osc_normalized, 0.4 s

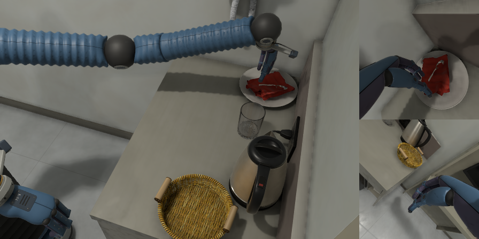R 610 33 902, -5 -1 -100, 96 29 -5, 20, tips 15 24 144, 23 59 142, 6 59 142, -11 60 137. L 868 801 850, 1 -14 -99, 1 -99 14, 41, tips 15 -13 144, 23 -70 142, 6 -69 142, -10 -70 138. Camera 1013 -76 1613, -31 56 -77, 88 48 -1

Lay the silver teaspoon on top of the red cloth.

[-0.002, -0.003, 0.001, 0.000, 0.000, -0.001, 0.65, 0.000, 0.000, 0.000, 0.000, 0.000, 0.000, 0.000, 0.000, 0.000, 0.000, 0.000, 0.000, -0.318, -0.336, 0.140, 0.076, -0.015, -0.426, 0.23, 0.000, 0.000, 0.000, 0.000, 0.000, 0.000, 0.000, 0.000, 0.000, 0.000, 0.000, 0.000]
